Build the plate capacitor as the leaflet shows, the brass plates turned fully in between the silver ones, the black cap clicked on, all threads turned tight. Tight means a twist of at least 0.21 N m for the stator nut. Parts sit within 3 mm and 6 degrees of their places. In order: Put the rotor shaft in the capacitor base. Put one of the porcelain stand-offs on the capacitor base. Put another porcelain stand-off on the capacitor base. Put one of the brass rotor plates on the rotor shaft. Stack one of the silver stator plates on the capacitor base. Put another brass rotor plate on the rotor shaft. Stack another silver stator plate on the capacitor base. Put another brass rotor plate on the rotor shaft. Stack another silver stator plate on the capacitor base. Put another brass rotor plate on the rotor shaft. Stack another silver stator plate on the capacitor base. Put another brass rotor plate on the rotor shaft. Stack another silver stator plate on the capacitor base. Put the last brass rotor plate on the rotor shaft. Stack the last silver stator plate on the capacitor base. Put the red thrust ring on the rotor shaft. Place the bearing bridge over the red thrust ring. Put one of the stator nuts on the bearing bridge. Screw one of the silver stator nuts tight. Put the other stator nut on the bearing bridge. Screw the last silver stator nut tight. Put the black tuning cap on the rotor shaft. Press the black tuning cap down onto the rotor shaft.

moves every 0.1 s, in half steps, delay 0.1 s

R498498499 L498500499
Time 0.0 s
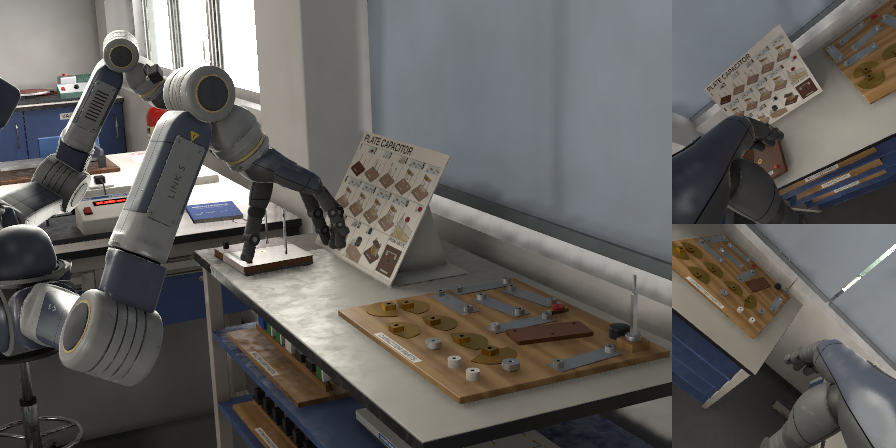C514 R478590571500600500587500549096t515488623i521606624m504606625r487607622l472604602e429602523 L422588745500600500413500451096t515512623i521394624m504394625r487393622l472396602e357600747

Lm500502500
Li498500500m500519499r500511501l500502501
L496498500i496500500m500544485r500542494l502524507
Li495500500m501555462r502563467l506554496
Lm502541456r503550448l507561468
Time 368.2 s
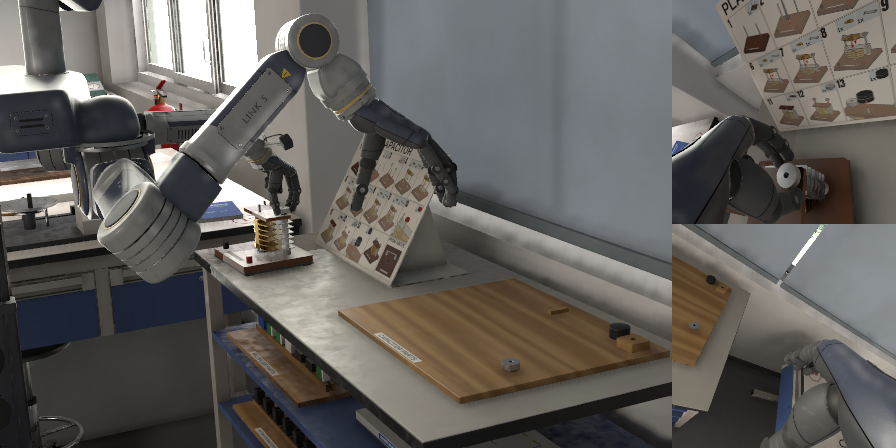C514 R515578578500600500599500513096t515488623i521606624m504606625r487607622l472604602e439576540 L462634820500600500450500413031t515476625i524430625m507429625r490459563l478460556e370580783

L498498499500400500500r500500502
L498498499500400500500
L499502497499400502500r500500502l501500501e607504474
L497500497499426502500
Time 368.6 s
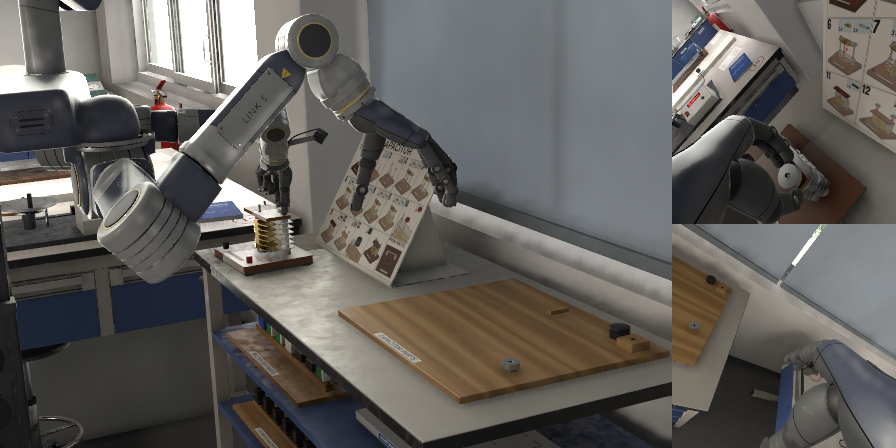C514 R515578578500600500599500514096t515488623i521606624m504606625r487607622l472604602e439576540 L462633820501600500521500402031t515476625i524430625m507429625r490459565l478460558e389579781

L497498497499466502500
Ll500501501
hold
L496500498
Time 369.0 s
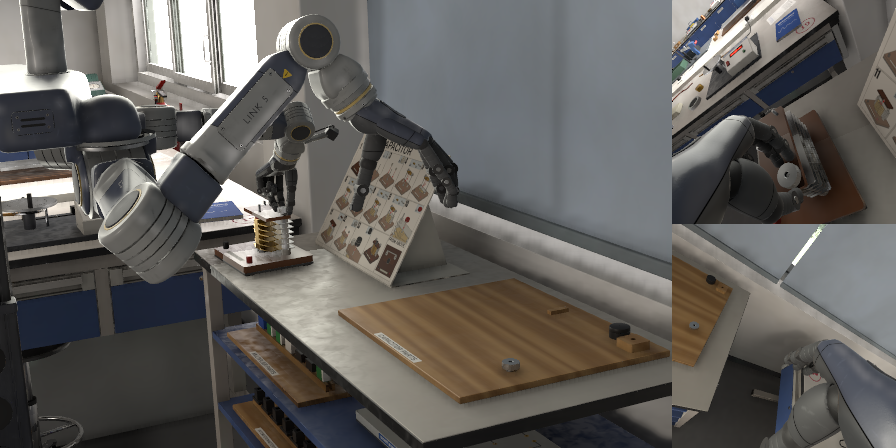C514 R515578578500600500599500514096t515488623i521606624m504606625r487607622l472604602e439576540 L462633820500600501553500415031t515476625i524430625m507429625r490459566l479460559e399579778

hold
Lt500494500i500503501m500505500
L498500499500502500500
L498500499500506500500i500504500m500505500
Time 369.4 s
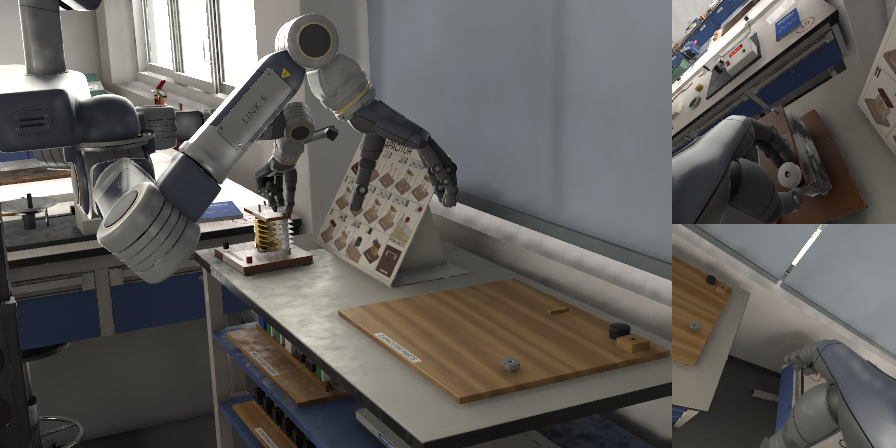C514 R515578578500600500599500513096t515488623i521606624m504606625r487607622l472604602e439576540 L462634820500600500552500415030t515475625i524431625m507430625r490459566l478461560e399579778

L498500499500508500500i500506500m499500500
L498500499500508500500t499500500i500506500m500499500
L498500499498508499500t500494498i499503499m500503499r500500499
L498500499498510499500t500488497i498505498m500506498r500500497l501500497
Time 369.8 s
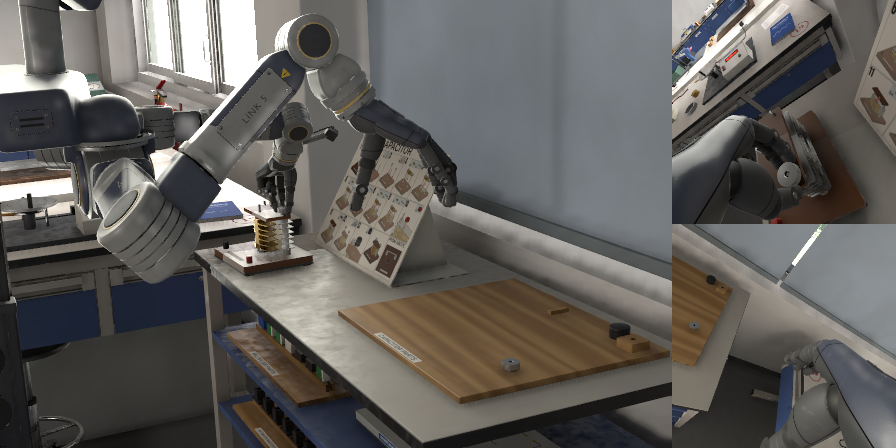C514 R515578578500600500599500513096t515488623i521606624m504606625r487607622l472604602e439576540 L462634820500600500548500412023t516472625i525435626m506433625r490459566l478461560e398579779

L496498498500522500500t501489497i499504498
L496498500500540500500t501489497i499506498r500500497e462496512
L497498501501570498500t501489497m500505498r500500497l501499497
L497498501501596498500t500488497e408496517
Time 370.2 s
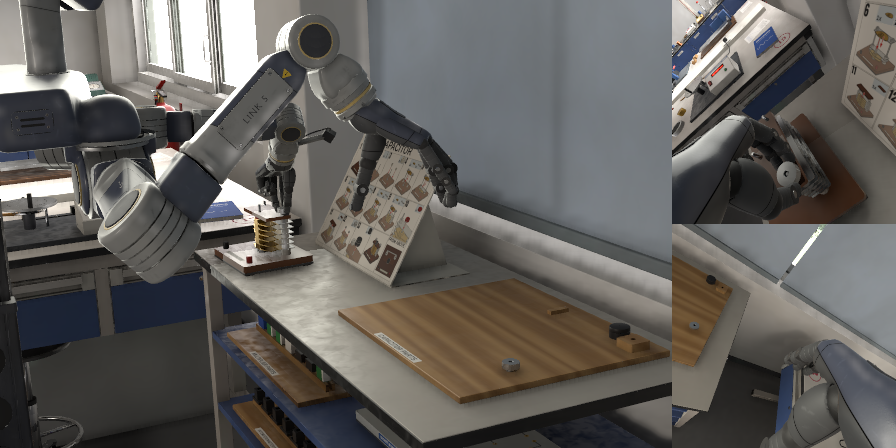C514 R515578578500600500599500514096t515488623i521606624m504606625r487607622l472604602e439576540 L462634820500600500531500405021t516470624i524435625m506434625r490460563l479461557e392579781

L497498501501608498500t500487496m500505498r500500497
L497498501498606499500t500485495i499507498m500506498r500500497l500500498e410508502
L499498502501596498500t500484495i499508498m500507498l500500498e433500499
L499498502501584498500r500499497l500500498
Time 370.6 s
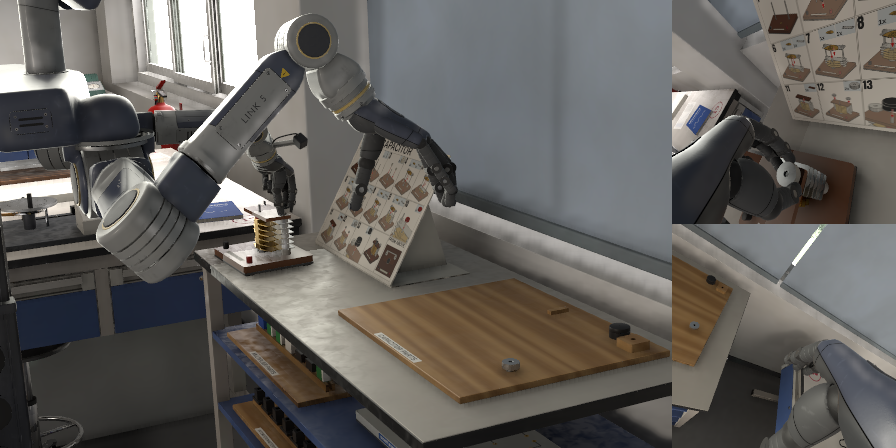C514 R514578578500600500599500513096t515488623i521606624m504606625r487607622l472604602e439576540 L461634820499600499457499410020t516470624i524435625m506435625r490460560l479460554e372579783

L500496500499578497500l500499498
L500498500499578497500r500499498
L500498500501578498500e503526497
L500498500500578500500
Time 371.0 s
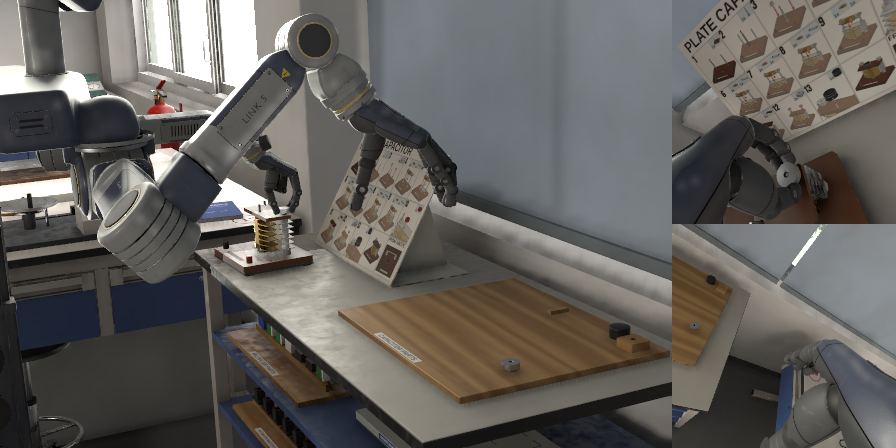C514 R515578578500600500599500514096t515488623i521606624m504606625r487607622l472604602e439576540 L461634820500600500413500451020t516470624i524436625m506435625r490459557l479459552e364583782

L500498500500582500500t499483495r500499499l500499499
L500498500498582499500
L501498498498556499500
L501498498501524498500
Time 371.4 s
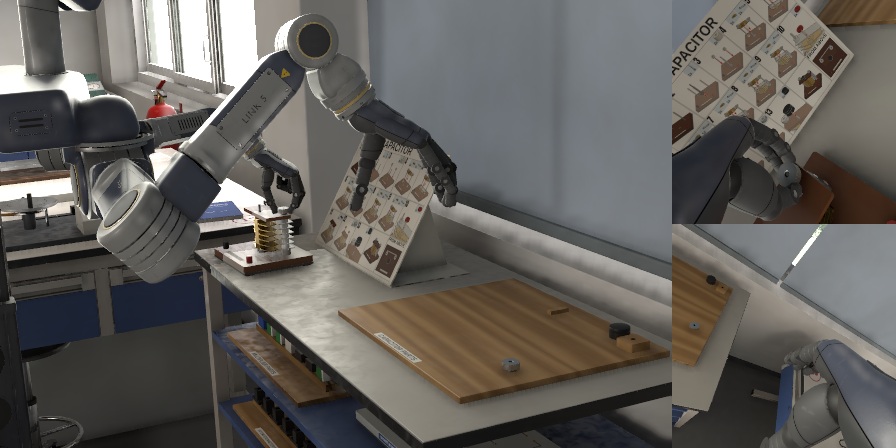C514 R515578578500600500599500513096t515488623i521606624m504606625r487607622l472604602e439576540 L461634820500600500400500508020t517470624i524436625m506436625r490458556l478458551e373588782

hold
hold
L501498498499496502500t498485495i499506498m500505498r499499500
L501498498499494502500t499494498i499502499m500502499r500499500
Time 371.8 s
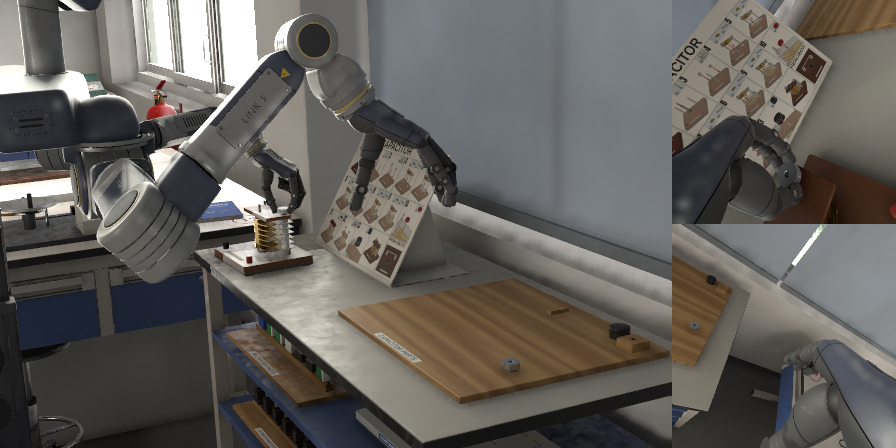C514 R515578578500600500599500514096t515488623i521606624m504606625r487607622l472604602e439576540 L461634820501600501402501519020t517471624i524436625m506436625r490458556l478458551e375588782

L501498498500490500500t500501500i500499500m500499500r500501500
L501498498500482500500t500501500i500498500m500498500r500501500e484492502
L499498497499456502500t500502500i500497500m500497500
L499498497499432502500t500502500i500496500m500495500
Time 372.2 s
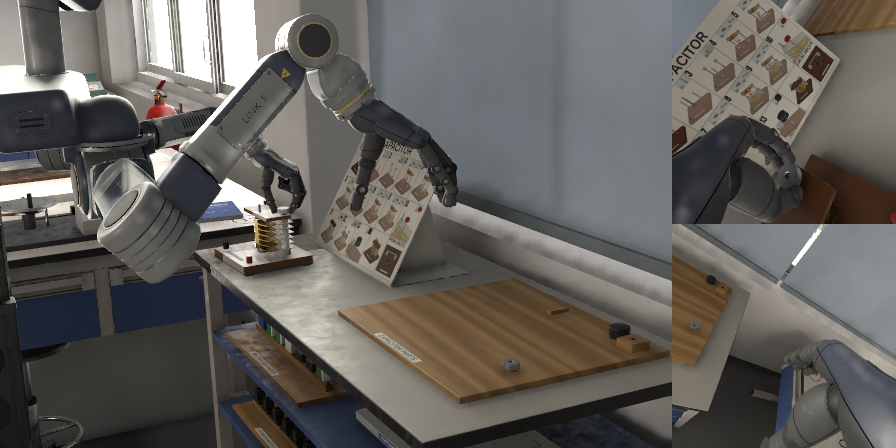C514 R515578578500600500599500513096t515488623i521606624m504606625r487607622l472604602e439576540 L462634820501600500401501511024t516474625i524435625m506435625r490458556l478458551e373587782

L497498497500422500500t501502500i500496500m500497500
L496500498500422500500
L498500499500422500500t500501500r500500502l500501501
L500498500500422500500t499501500m500499500r500501506l501502505
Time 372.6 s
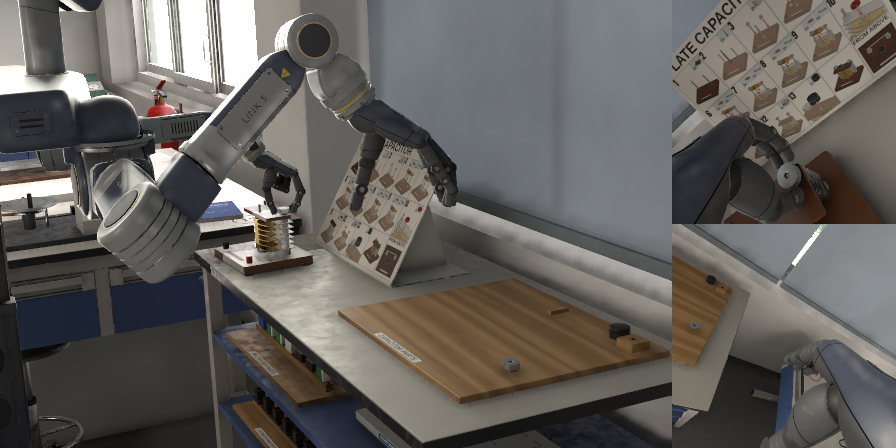C514 R515578578500600500599500513096t515488623i521606624m504606625r487607622l472604602e439576540 L461634820500600500409500458030t517476625i524430625m506431625r490458556l478458551e365583782

L501498498500422500500r500501505l500502504
L499498497500416500500l500500504
L499498497500406500500t499500500r500500502l500501504
L498500499500400500500r500500502l501501504e588490499
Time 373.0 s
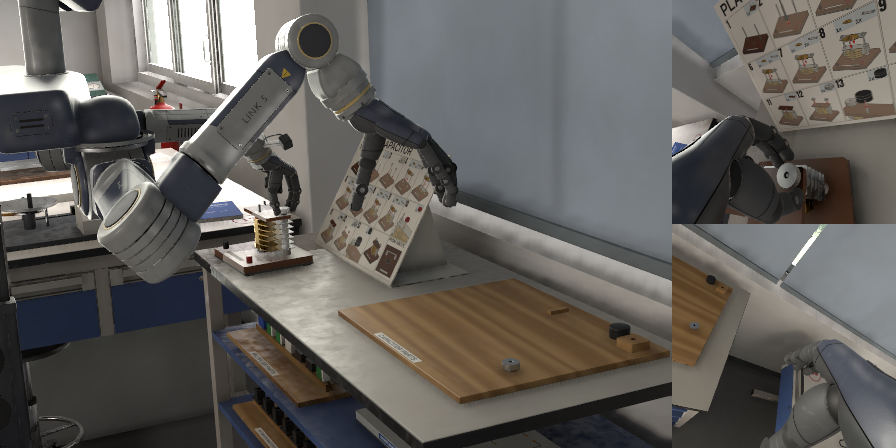C514 R515578578500600500599500513096t515488623i521606624m504606625r487607622l472604602e439576540 L462634820500600500449500414032t516477625i524430625m506430625r490459561l478460555e370578783

L498500499500400500500r500500502
L498498499500400500500r500500502
L498500499499400502500r500500502l500500501e609504475
L497500497499422502500r500500502
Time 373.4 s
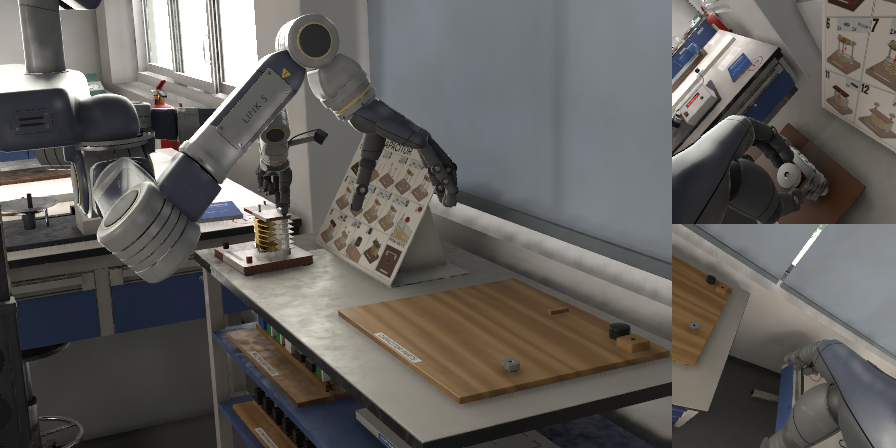C514 R515578578500600500599500514096t515488623i521606624m504606625r487607622l472604602e439576540 L462634820501600500521500402032t515477625i524430625m506430625r490459564l479461559e389577782

L498500495499462502500
hold
hold
L496500500
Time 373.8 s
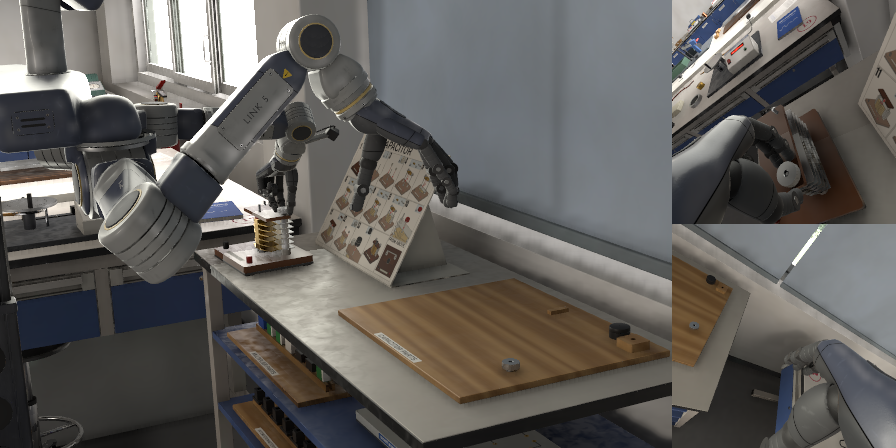C514 R515578578500600500599500514096t515488623i521606624m504606625r487607622l472604602e439576540 L462634820500600500554500416032t515477625i524430625m506430625r490459566l478461560e400578778

hold
Lt500495500i499503500m500503500
L498500499500502500500i499504500m500504500
L498498499500506500500t500495500i500504500m500504500
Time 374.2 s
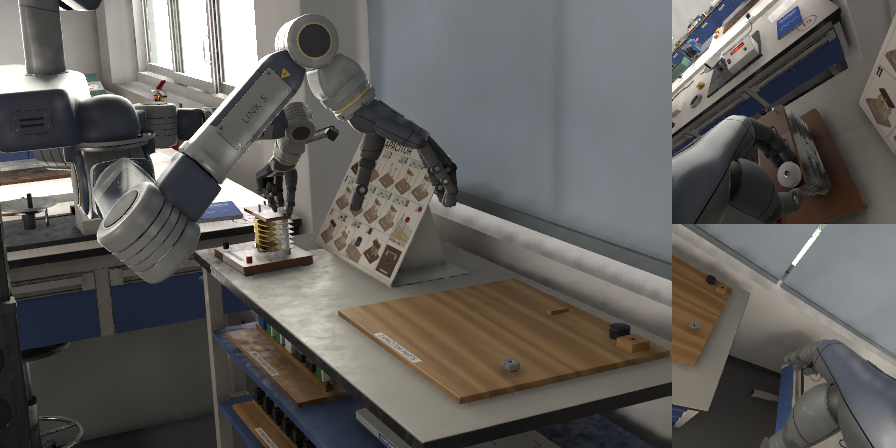C514 R515578578500600500599500513096t515488623i521606624m504606625r487607622l472604602e439576540 L462634820500600500554500416030t515476625i524431625m506430625r490459566l478461560e400578778

L496498500500508500500t500495500i500504500m500504500
L498498499500508500500t500498500i500499500m500499500
L498500499500508500500t500494498i499502499m500502499
L498500499500510500500t501487496i499505498m500505498r500500497l501500498
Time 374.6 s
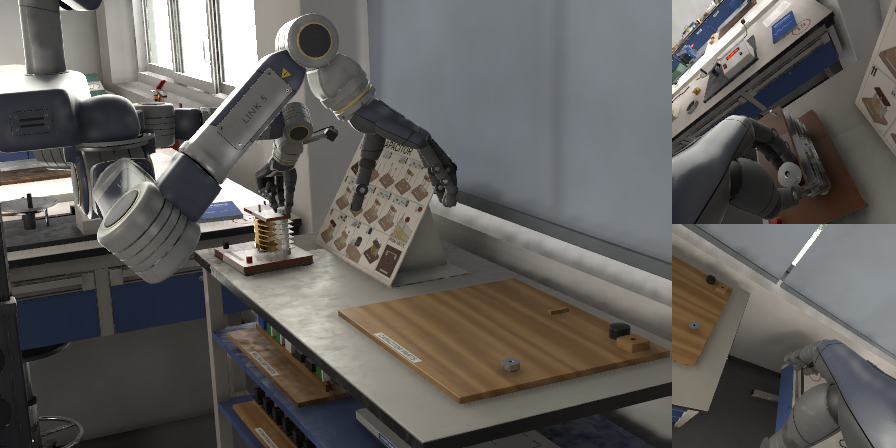C514 R515578578500600500599500513096t515488623i521606624m504606625r487607622l472604602e439576540 L462634820500600500549500413023t515472625i524433626m506433625r490459566l478461560e398578779

L497500501500520500500t501483495i499509498m500508497
L497498501500534500500r500500497l501499497
L497498501501560498500r500500497l501500497e436492516
L497498501499582497500m500507498l501500497
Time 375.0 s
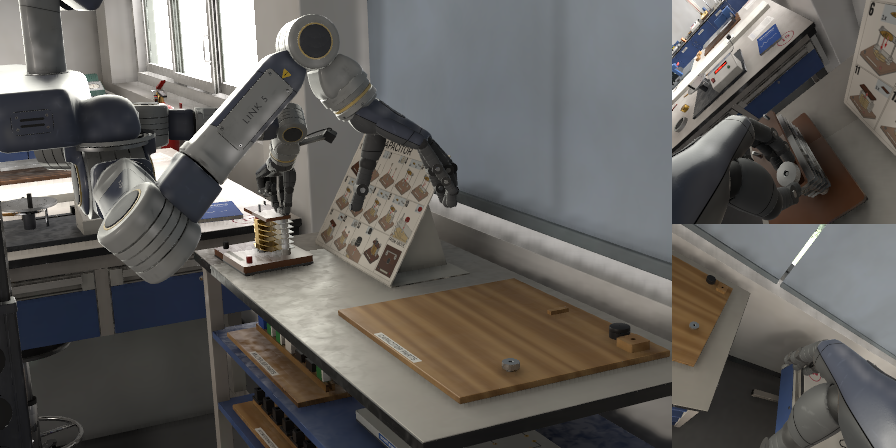C514 R515578577500600500599500514096t515488623i521606624m504606625r487607622l472604602e439576540 L462634820499600500535500406020t516470624i524434625m506434625r490459563l479461557e394578780

L497498501498590499500r500500497l500500498e412496512
L499498502500592500500r500500497l500500498
L499498502501592498500
L499498502499592497500t500484495r500499497l500499498e438514497
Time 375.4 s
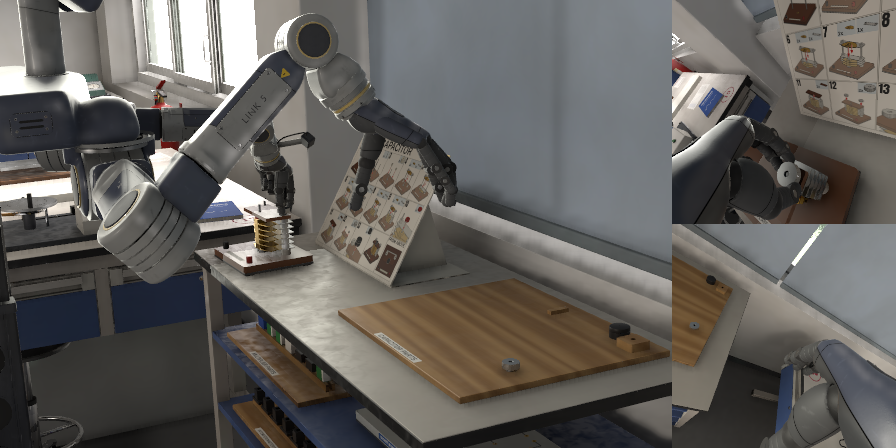C514 R515578578500600500599500513096t515488623i521606624m504606625r487607622l472604602e439576540 L461634820499600500471500404020t516470624i524435625m506435625r490460559l479461554e376577783

L500498500499586497500e456506496
L500498500501578498500
L500498500501574498500t499484495r499499499l500499499
L500498500499574497500
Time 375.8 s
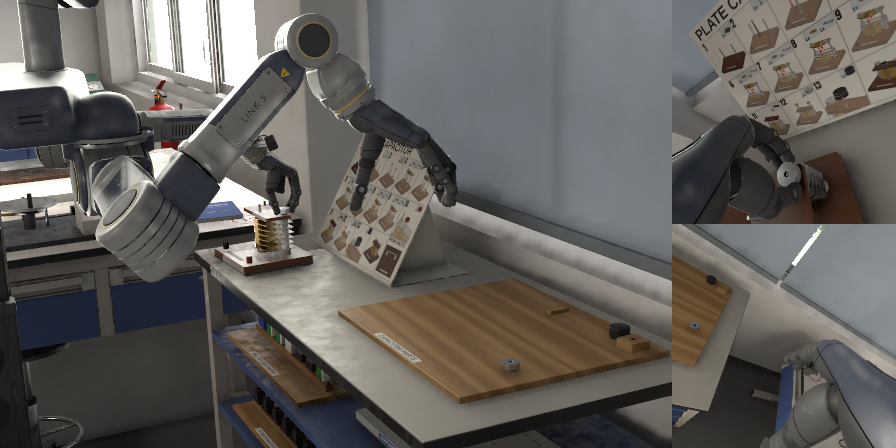C514 R514578578500600500599500514096t515488623i521606624m504606625r487607622l472604602e439576540 L461634820499600500420499441020t516470624i524435625m506435625r490459557l479460552e365580783

L500498500499576497500
L500498500500582500500
L501498498500582500500e562508503
L502498496499556497500
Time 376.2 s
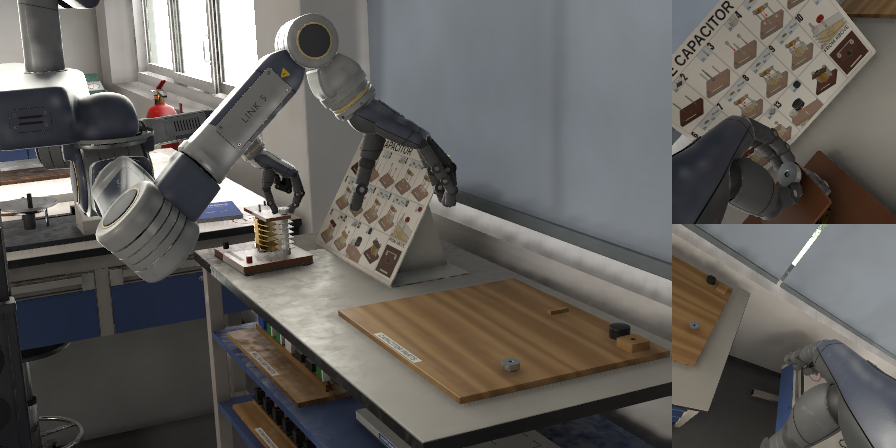C514 R515578578500600500599500514096t515488623i521606624m504606625r487607622l472604602e439576540 L461634820500600500400500494020t517470624i524435625m506436625r490458556l478459551e369587782

hold
L500498496500506500500
hold
L502498496t497484495m500505498r500499499l500499499
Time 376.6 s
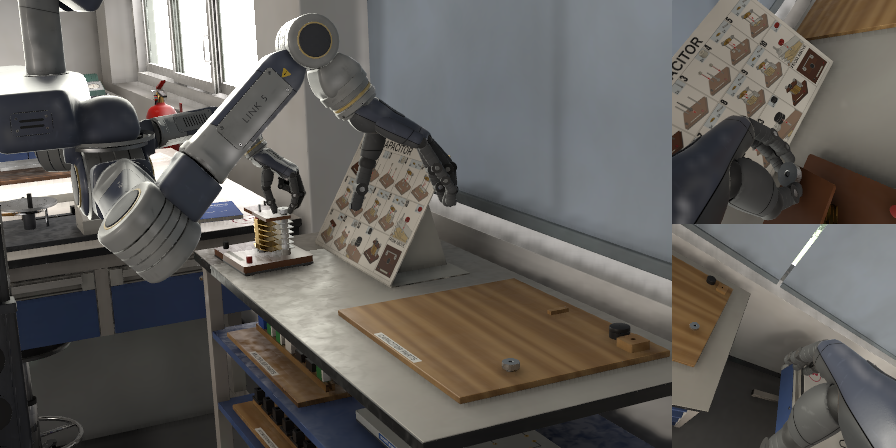C514 R515578578500600500599500514096t515488623i521606624m504606625r487607622l472604602e439576540 L461634821501600500402501519020t517470624i524435625m506436625r490458556l478459551e375587782

hold
Lt497487496i499505499m500504499
L502498496500498500500t499495499i500502500m500501500l500501500
L502498496500494500500t500501500i500499500m500499500r500501501l500501501
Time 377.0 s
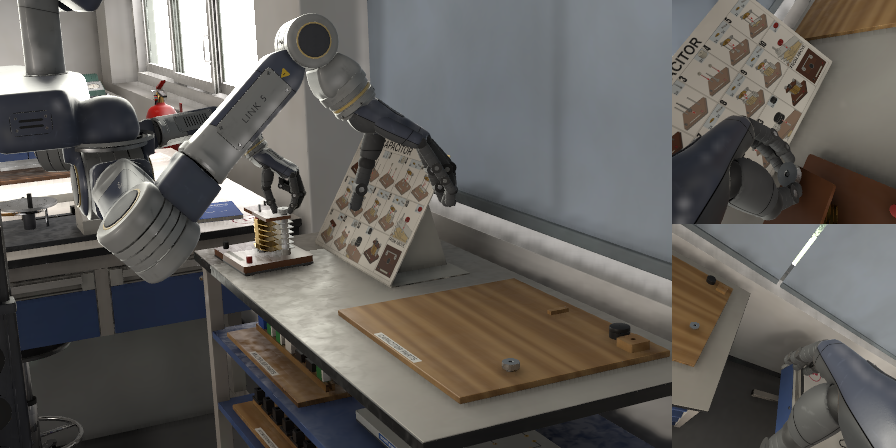C514 R515578578500600500599500514096t515488623i521606624m504606625r487607622l472604602e439576540 L461634820501600500402500519020t517470624i523435625m506436625r490457556l478458551e375587782

L499498497499490502500t500502500i500498500m500498500
L499498497499484502500t500502500i500496500m500497500
L498498499500460500500t500502500i500496500m500496500
L498500499500434500500i500498500e452486499
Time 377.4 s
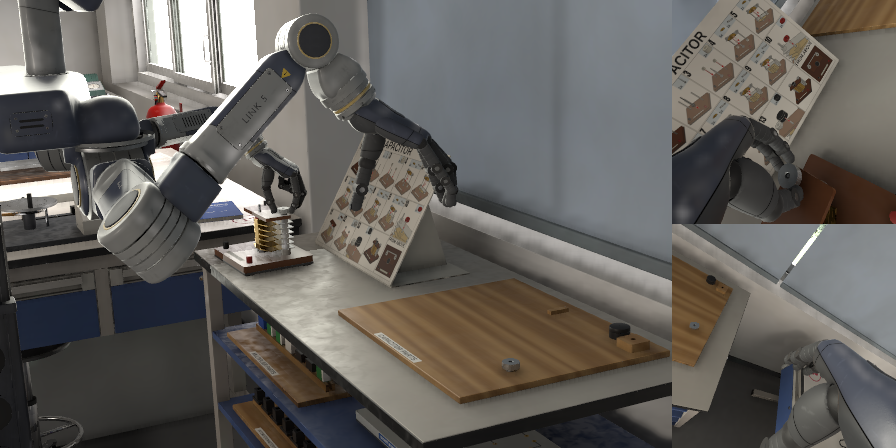C514 R515578578500600500599500513096t515488623i521606624m504606625r487607622l472604602e439576540 L462634820500600500401500511026t516474625i524433625m506434625r490458557l478459552e373587782

L496498498500422500500
L496498498500422500500t500502500r500500501l501500501
L497500497500424500500r500501504l501502503e493488501
L499500497500420500500t499501500i500499500m500499500e512524498
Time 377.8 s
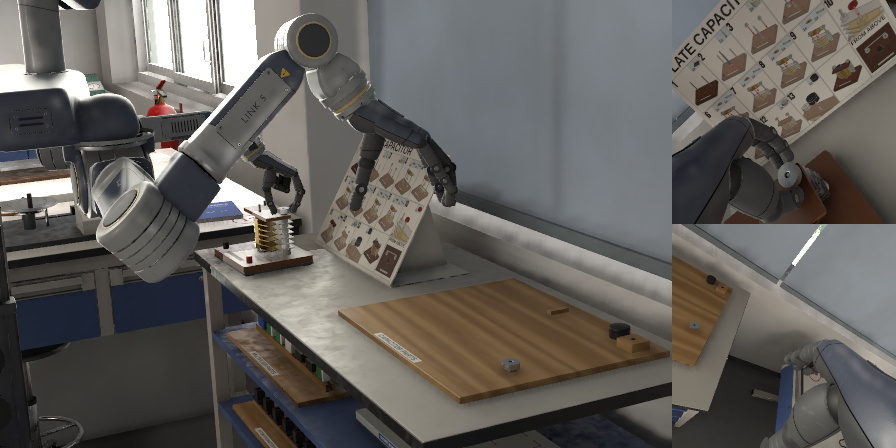C514 R514578578500600500599500513096t515488623i521606624m504606625r487607622l472604602e439576540 L461634820500600500409500459030t516476625i524431625m506431625r490458557l478459552e365582782

L500498500500414500500r500501506l501501505e531534498
L499498502500410500500
L498498499500406500500r500500504l501500503
L498498499500404500500l500500502e582488501
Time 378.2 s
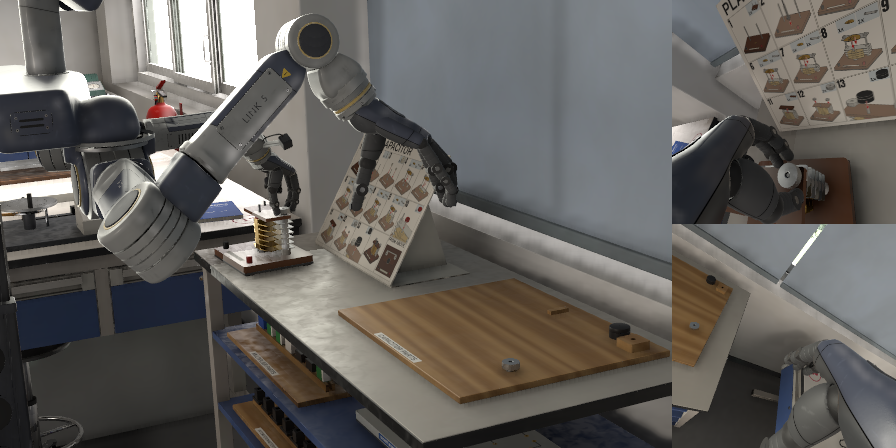C514 R515578578500600500599500513096t515488623i521606624m504606625r487607622l472604602e439576540 L461634820500600500450500413032t516477625i524430625m506430625r490460563l479461557e370586782

L498500499499404502500r500500502l500500502
L497500497499404502500e603490488
L497500497499408502500e599484482
L497498497501440503500
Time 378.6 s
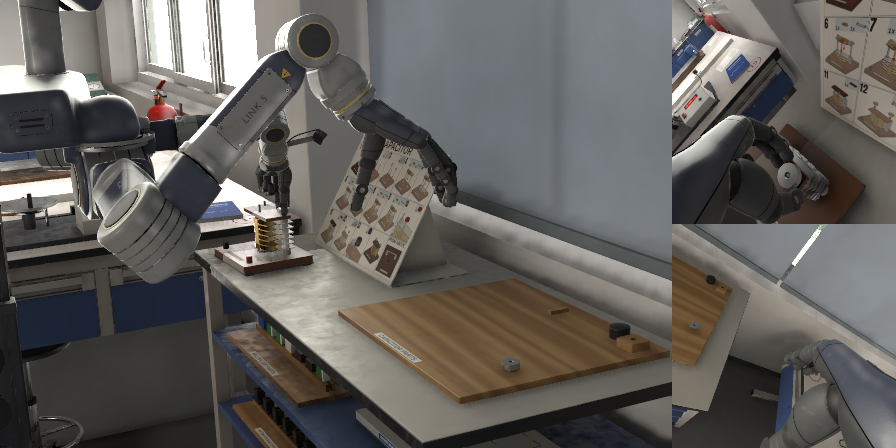C514 R515578578500600500599500513096t515488623i521606624m504606625r487607622l472604602e439576540 L462634820501600500519500402032t516477625i524430625m506430625r490460566l479461559e388584781

L497498497499478502500
hold
L496500500
Lt499495499i500503500m501503500
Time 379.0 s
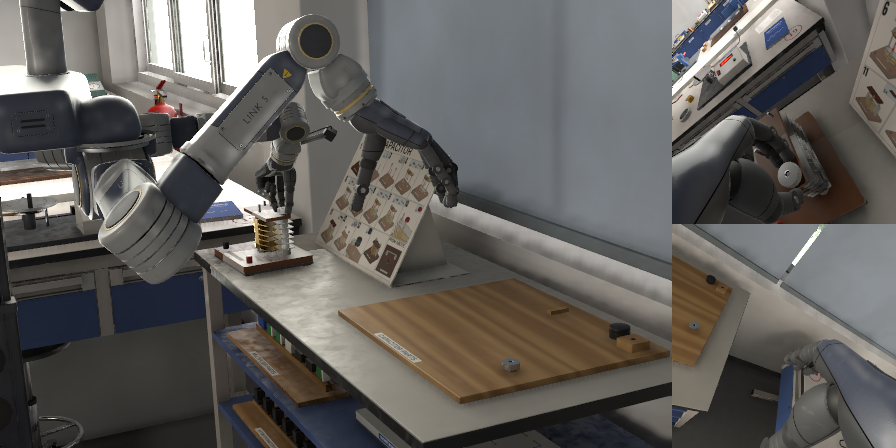C514 R515578578500600500599500514096t515488623i521606624m504606625r487607622l472604602e439576540 L462634820501600500544500410032t516477625i524430625m506430625r490460566l479461560e396583779

L498500499500502500500t499494499i500505500m501504500
L498500499500504500500t500494500m500504500
L498500499500506500500i500505500m500504500
L498500499500508500500t500502500i500500499m500504500
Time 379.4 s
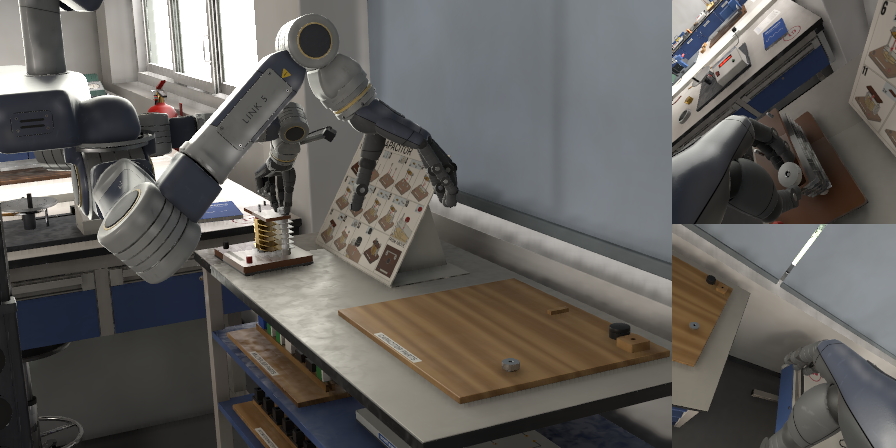C514 R515578578500600500599500513096t515488623i521606624m504606625r487607622l472604602e439576540 L462634820500600500543500410024t515472624i524433625m507433625r490460566l479461560e396583779

L496500500500508500500t501496498i500503499m500502499
L496500498500508500500t502482494i499509497m499507497r500500498l500500498
L498500499500508500500t503470489i498514496m499511495r500500497l501500497
L498498499500508500500t503467487i497516495m499514494
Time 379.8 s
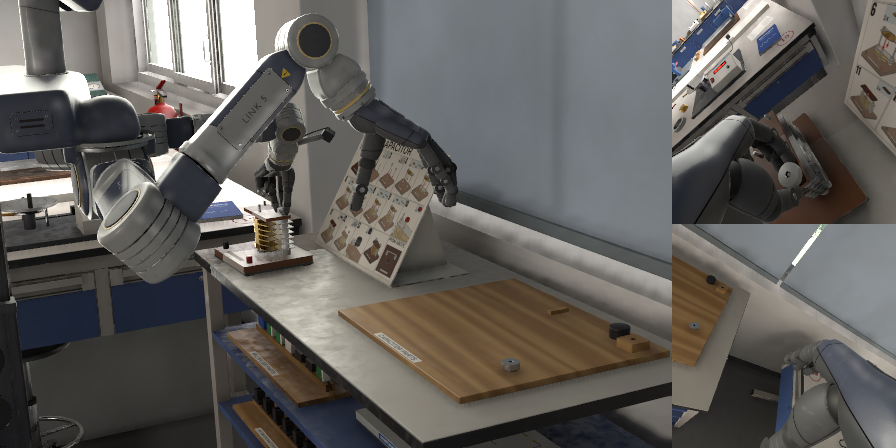C514 R515578578500600500599500513096t515488623i521606624m504606625r487607622l472604602e439576540 L461634820500600500538500407021t515471624i524435625m506436625r490460566l478461559e394583780

L497498501500514500500t503469487r500500497l501499497
L497498501500520500500i498517494r500500497
L497498501500528500500l500500498e469494506
L497498501500536500500r500500497l500500498
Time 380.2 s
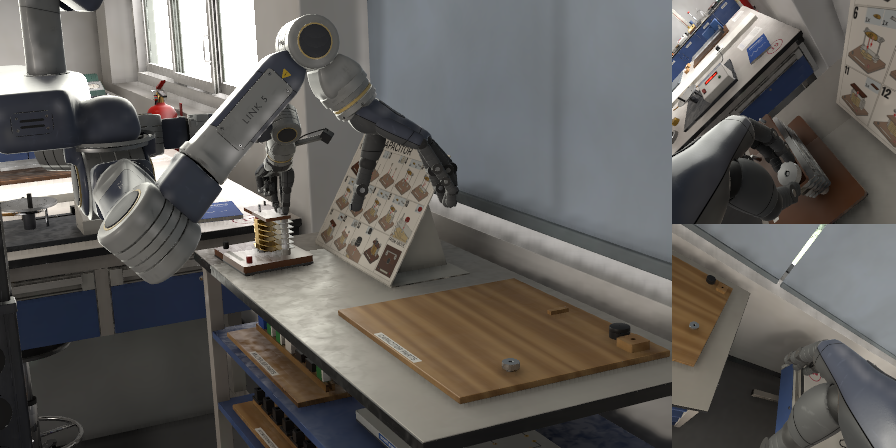C514 R515578577500600500599500513096t515488623i521606624m504606625r487607622l472604602e439576540 L462634820500600500528500404018t516469624i523435625m505436624r490460561l479460555e391584781

L497498501500540500500
L497498503501542498500t501470487r500499497l500499498
L498498504499542497500
L499498502500542500500
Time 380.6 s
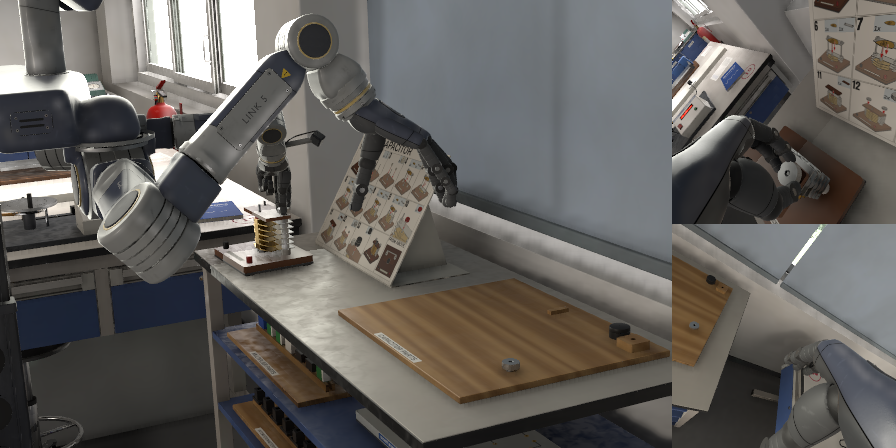C514 R515578577500600500599500514096t515488623i521606624m504606625r487607622l472604602e439576540 L461634820500600500499500400018t517469624i525435625m505437624r490460559l479460553e382583782

L499498502500542500500i497516495r500499498l500499499e464498502
L499498502501542498500
L499498502501540498500
L499498502500538500500t500470487r499498499l500500499
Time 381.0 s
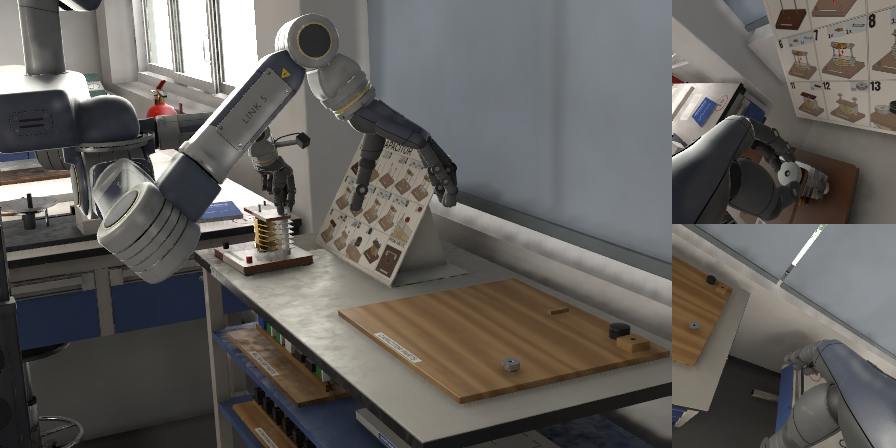C514 R515578578500600500599500514096t515488623i521606624m504606625r487607622l472604602e439576540 L461634820500600500468500405018t517469624i525435625m505437624r490458556l478459552e374584783

L499498502500526500500
hold
hold
hold
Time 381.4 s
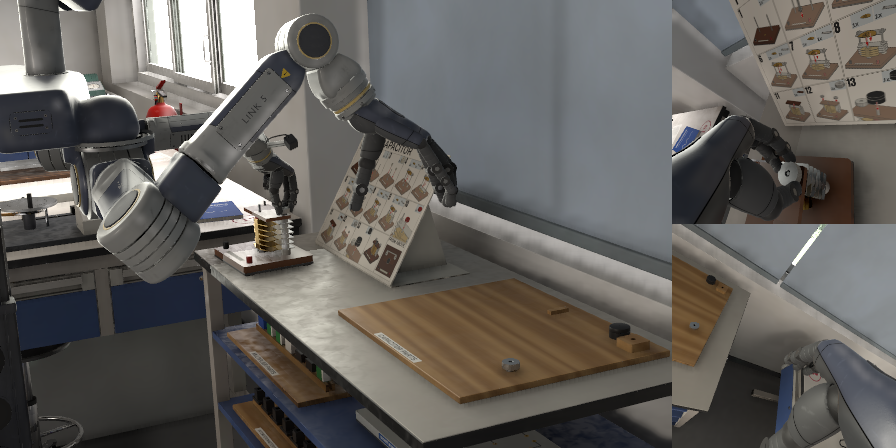C514 R515578578500600500599500513096t515488623i521606624m504606625r487607622l472604602e439576540 L461634820499600500451500413018t517469624i525435625m505437624r490457555l478459551e370585782

Lt498470487
hold
L499498502499510497500
L499498502499524497500e489500500
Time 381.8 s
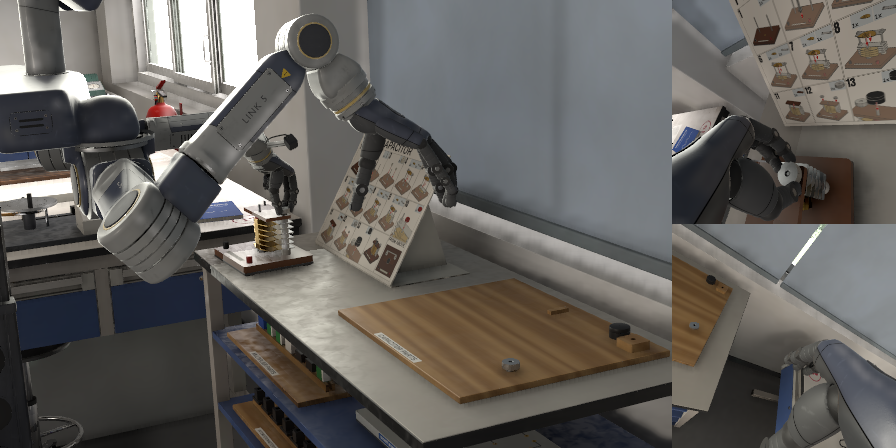C514 R515578578500600500599500513096t515488623i521606624m504606625r487607622l472604602e439576540 L461634820500600500450500413018t516469624i525436625m505437624r490457555l478459551e370585782

L499498502500534500500
L499498502500538500500
L499498502501528498500
L502498501501514498500
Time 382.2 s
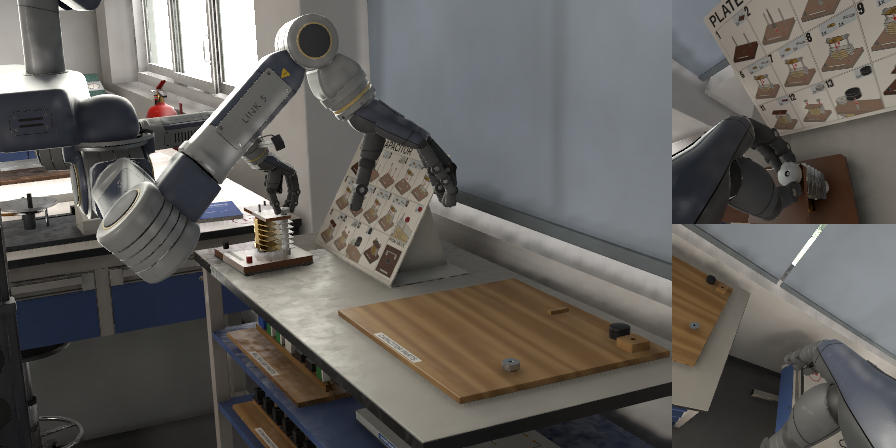C514 R515578578500600500599500514096t515488623i521606624m504606625r487607622l472604602e439576540 L461634820500600500431500427018t516469624i525436625m505437624r490457555l478459551e367586782

hold
hold
hold
Lt497469487i497516494m501512495
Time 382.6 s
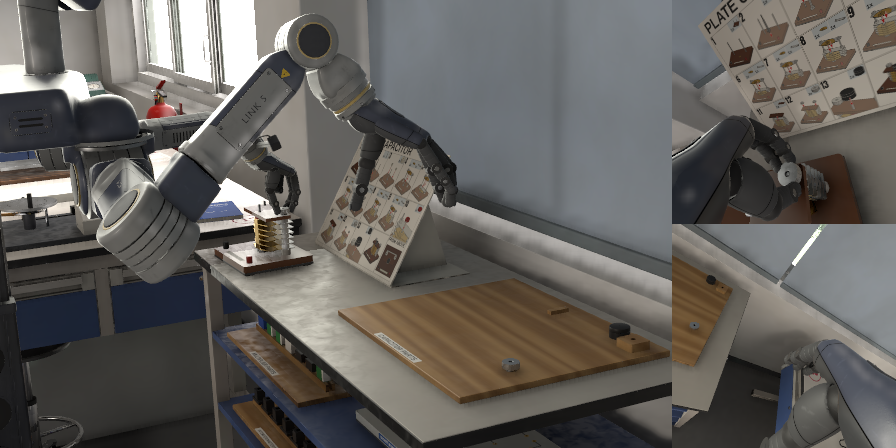C514 R515578578500600500599500514096t515488623i521606624m504606625r487607622l472604602e439576540 L461634820500600500429500430018t516469624i524436625m505437624r490457555l478459551e366587782

hold
L500498500500508500500
L500498500500522500500
L500498500500534500500e494500499
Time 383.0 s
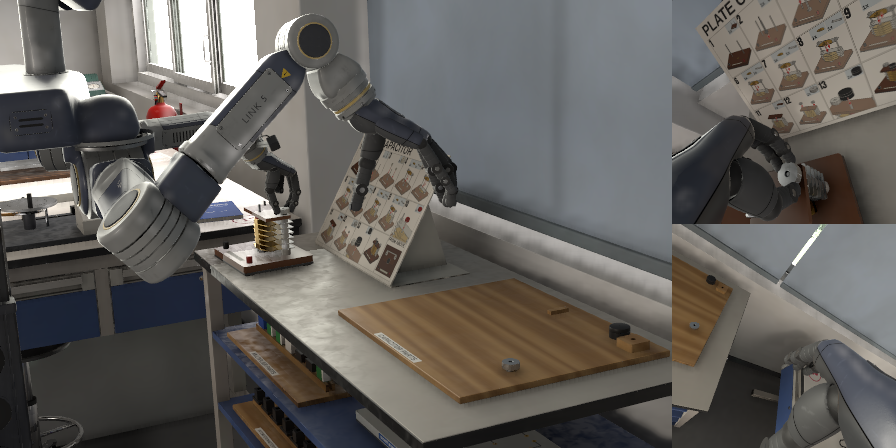C514 R515578578500600500599500514096t515488623i521606624m504606625r487607622l472604602e439576540 L461634820500600500426500433018t515470624i524436625m506437624r490457555l478459551e366587782

L500498500500538500500
L500498500500530500500
L500498500499516497500
hold
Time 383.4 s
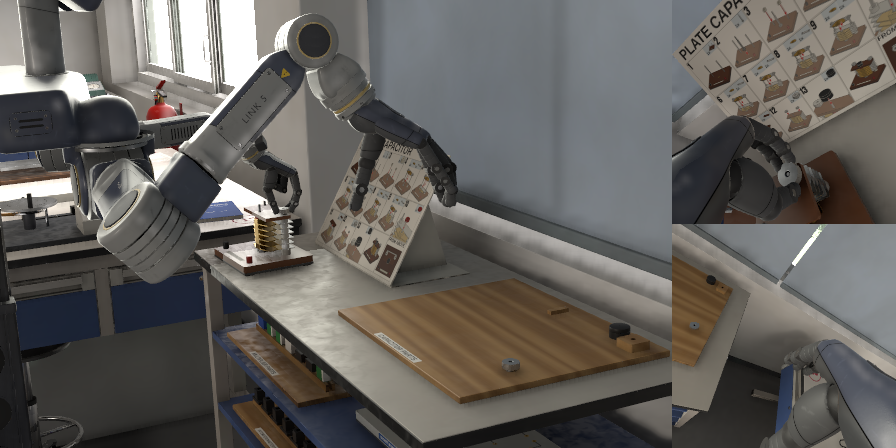C514 R515578578500600500599500513096t515488623i521606624m504606625r487607622l472604602e439576540 L461634820500600500413500451018t515470624i524436625m506437624r490457555l478459551e365587782

hold
hold
hold
hold
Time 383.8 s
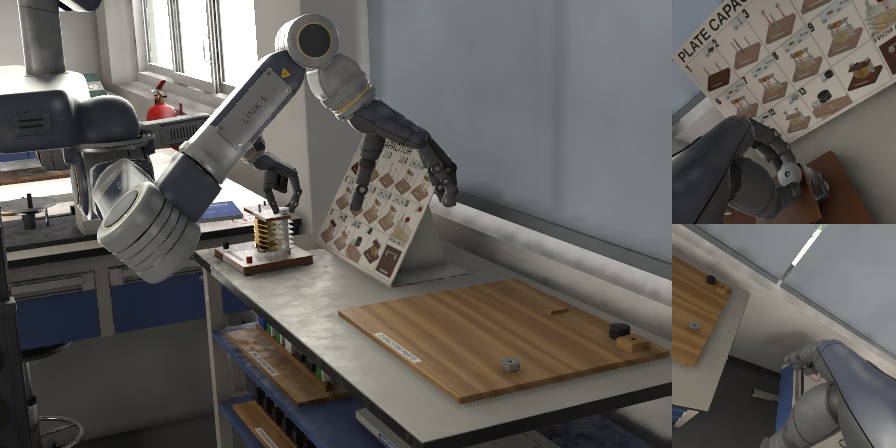C514 R515578578500600500599500513096t515488623i521606624m504606625r487607622l472604602e439576540 L461634820501600500412501452018t515470624i524436625m506437624r490457555l478459551e364588781

L500498500500498500500t498484495i498508498m500506498
L500498500499494502500t501500500i500501500m500501500
L500498500500490500500t500501500i500498500m500499500
L500500500500482500500t500502500i500497500m500497500
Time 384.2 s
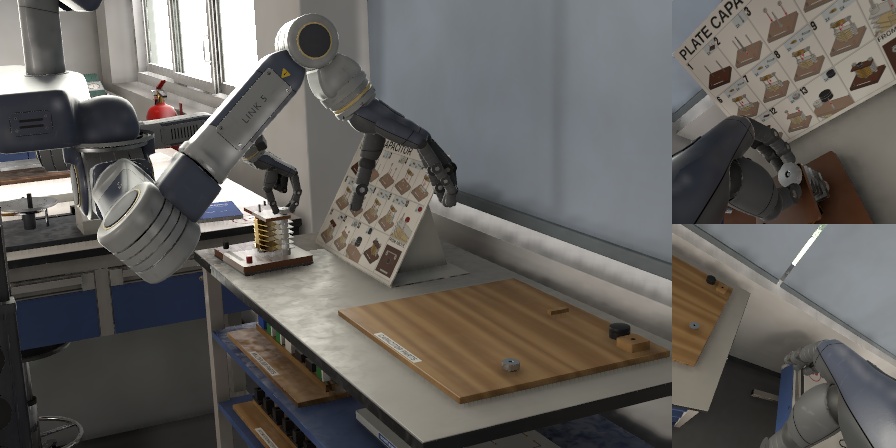C514 R515578578500600500599500513096t515488623i521606624m504606625r487607622l472604602e439576540 L461634820500600500414500449021t516472624i524435625m506436625r490457555l478459551e365588782

L499500497500456500500t499502500i500496500m500496500e514520497
L497500497500428500500t499505499i500495500m500495500r500501502l500501501e530534496
L498498499500440500500t500505500i500498500r501504504l501502505
L500498500500472500500t500502500i500499500r500501505l501501504
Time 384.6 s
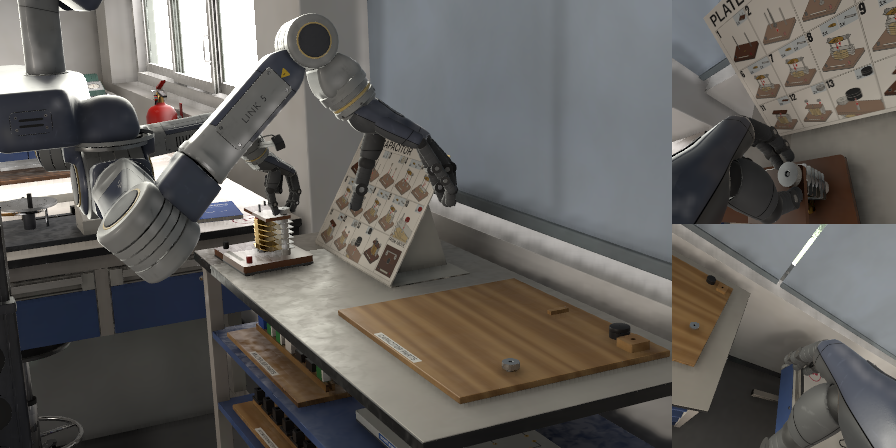C514 R515578578500600500599500513096t515488623i521606624m504606625r487607622l472604602e439576540 L461634820500600500438500422030t515476624i524430625m506431625r490457557l478459551e367591781

Lr500501503l501502504
Lr500499504l501501504
Lr500500504l500500504
hold
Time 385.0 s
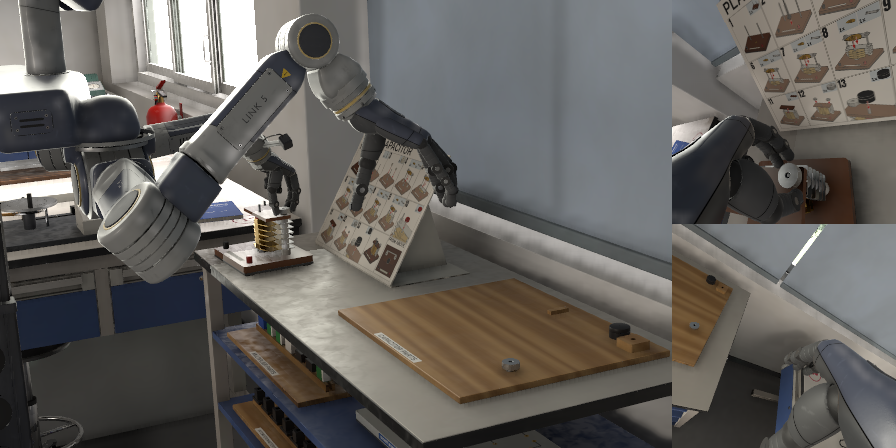C514 R515578578500600500599500514096t515488623i521606624m504606625r487607622l472604602e439576540 L461634820500600500443500418032t515477624i524430625m506430625r490459562l479461557e369591781

Lr500500502
L496498498
Lr500501501
L496498498r500501501
hold
